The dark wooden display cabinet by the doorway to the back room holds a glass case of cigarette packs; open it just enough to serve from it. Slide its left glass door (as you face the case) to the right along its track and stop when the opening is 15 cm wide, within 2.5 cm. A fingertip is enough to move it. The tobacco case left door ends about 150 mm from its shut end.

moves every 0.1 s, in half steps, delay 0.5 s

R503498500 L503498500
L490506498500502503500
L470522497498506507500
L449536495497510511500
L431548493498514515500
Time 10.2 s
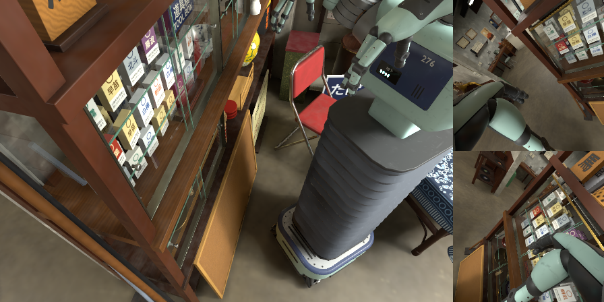C552 R540587415500600500412500452081t513490603i518589604m503590605e535564493 L553563333500600500588500548081t513510603i518411604m503411605e625545297

L424554491496516517500
R503496500 L423556489496516517500
L421556491498516518500
L421556491496514520500
L421554488496514520500
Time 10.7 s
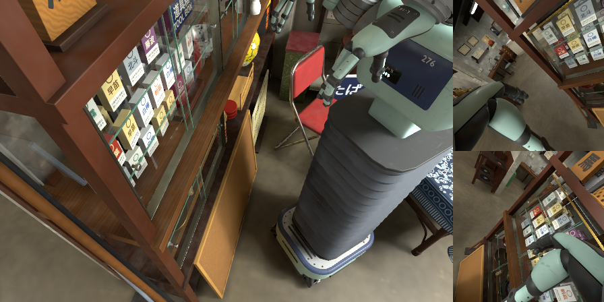C552 R540587415500600500412500452081t513490603i518589604m503590605e535564493 L541571332493600498591508541081t513510603i518411604m503410605e618553294

L421556488496516520500
L420556489495516518500
L418556488495516518500
L417556489498516518500
L418556490498514518500
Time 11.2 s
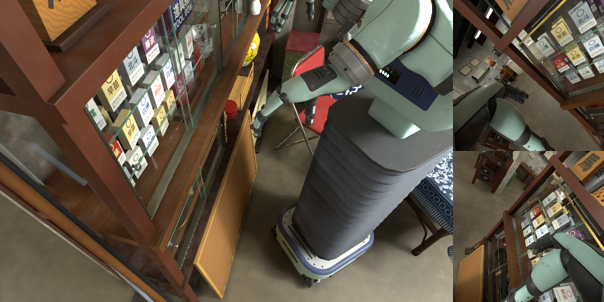C552 R540587415500600500412500452081t513490603i518589604m503590605e535564493 L520585329478598497593522529081t513510603i518411604m503410605e608567291

L418556493496514520500
L418556493496516520500
L422552495496514520500
L431546498496512517500
L448534502498510513500
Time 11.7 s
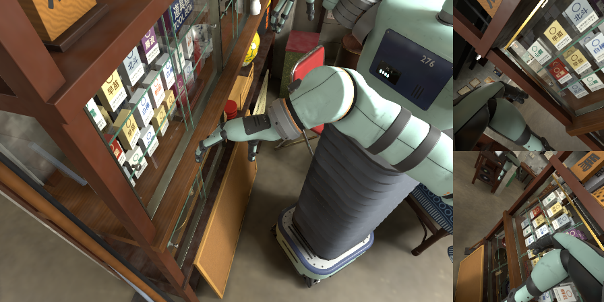C552 R540587415500600500412500452081t513490603i518589604m503590605e535564493 L496602325463593498592537514081t513510603i518411604m503410605e598585292

L467522503498506510500
L484510501
L497500500500502503500
L501496499
hold
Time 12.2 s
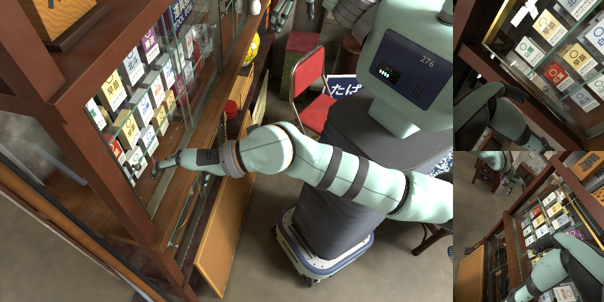C552 R540587415500600500412500452081t513490603i518589604m503590605e535564493 L474616324450587501587550500081t513510603i518411604m503410605e587599301

hold
L496502501
L486512505
L477518507
L473518509
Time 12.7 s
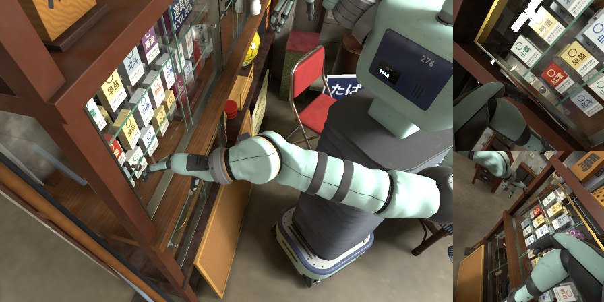C552 R540587415500600500412500452081t513490603i518589604m503590605e535564493 L470619324447585502585553498081t513510603i518411604m503410605e585601305

L474516510
L480512510
L490508512
L499502514
L508498517
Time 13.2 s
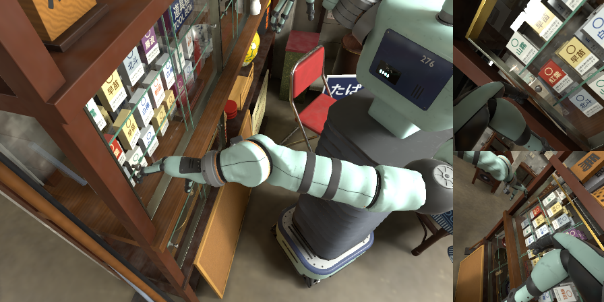C552 R540587415500600500412500452081t513490603i518589604m503590605e535564493 L465623326447585502585553498081t513510603i518411604m503410605e580602312

L512496525
L517498539
L521498556
L526496571i503501501
L529496582
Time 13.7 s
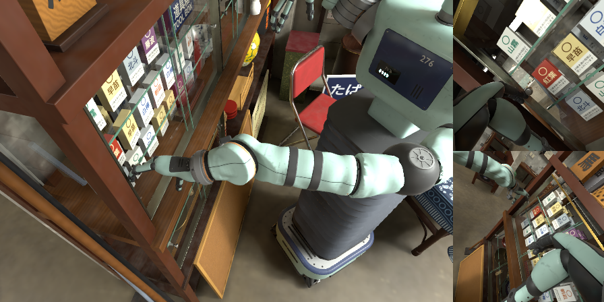C552 R540587415500600500412500452081t513490603i518589604m503590605e535564493 L461625329447585501585553498081t513510603i517411604m503410605e577602318

L530496586e498512510
L529496585i504499500e495508515
L526498576e493508520
L524498565
L520496549
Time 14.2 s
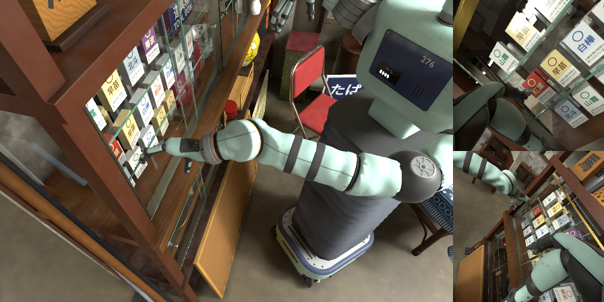C552 R540587414500600500412500452081t513490603i518589604m503590605e535564493 L466625344447585501585553499081t513510603i516412604m503410605e578606317

L514496533i503498499
L509496522
Li502498499
Li502497499
hold
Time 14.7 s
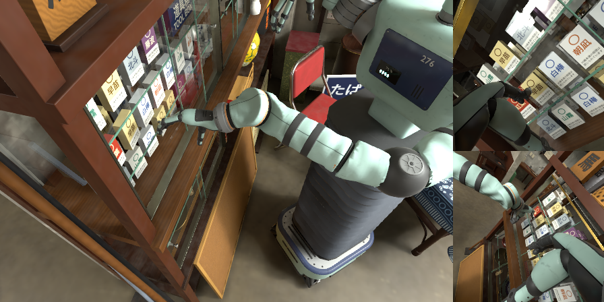C552 R540587415500600500412500452081t513490603i518589604m503590605e535564493 L471625363447585501585553498081t513510603i518412605m503410605e577608321

Li502496499
L507496493i501496499
L515492481
L527488464
L542484445i499501500
L551482437i498501500
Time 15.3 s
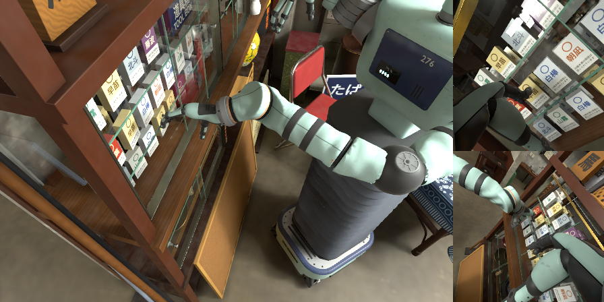C552 R540587415500600500412500452081t513490603i518589604m503590605e535564493 L472625365447585501585553498081t513510603i519412605m503410605e576609322

L553482436e540498434
L547484444e537490442
L539486457
L525490474
L510494491
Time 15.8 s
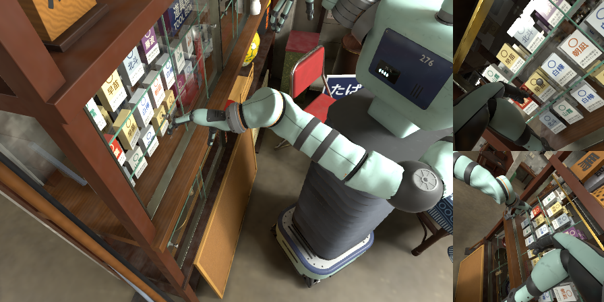C552 R539587415501600500412500452081t513490603i518589604m503590605e535564493 L478623357447585501585553498081t513510603i519411604m503410605e580610314

hold
hold
hold
hold
L506496497
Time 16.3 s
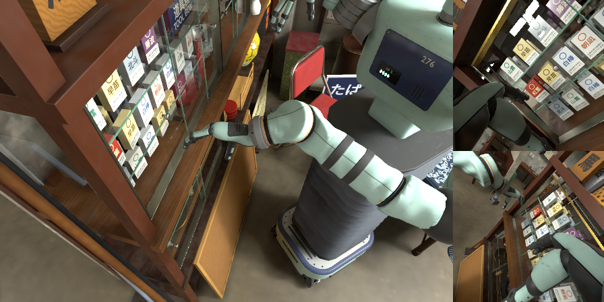C552 R540587415500600500412500452081t513490603i518589604m503590605e535564493 L488620345447585502585553498081t513510603i517414605m503410605e590609300

L507494496
L506494497
hold
hold
hold
hold
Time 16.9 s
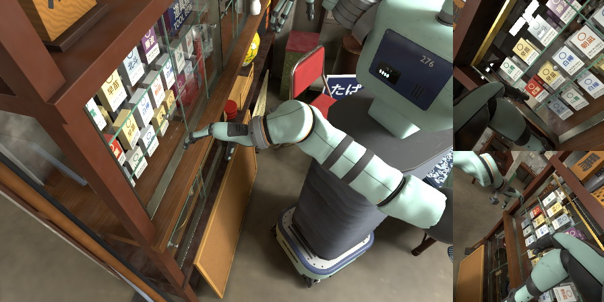C552 R540587415500600500412500452081t513490603i518589604m503590605e535564493 L488620345447585501585553498081t513510603i517414605m503410605e590609300

hold
hold
hold
hold
hold
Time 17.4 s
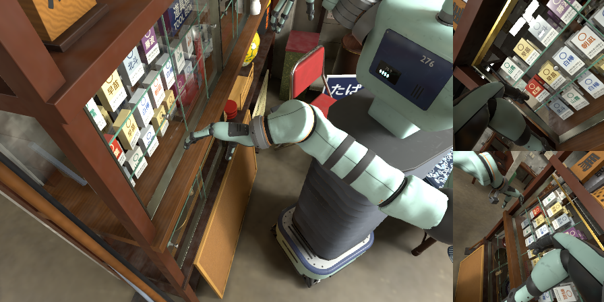C552 R540587415500600500412500452081t513490603i518589604m503590605e535564493 L488620345447585501585553498081t513510603i517414605m503410605e590608299

hold
hold
hold
hold
hold
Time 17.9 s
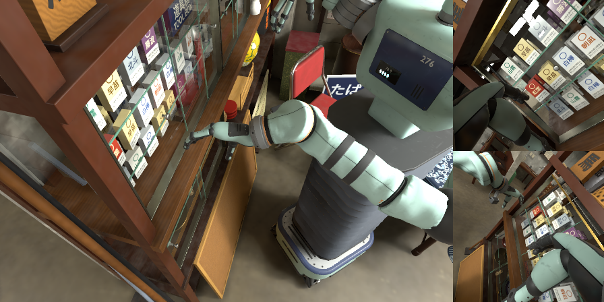C552 R540587415500600500412500452081t513490603i518589604m503590605e535564493 L488620345447585501585553498081t513510603i517414605m503410605e590608299

done
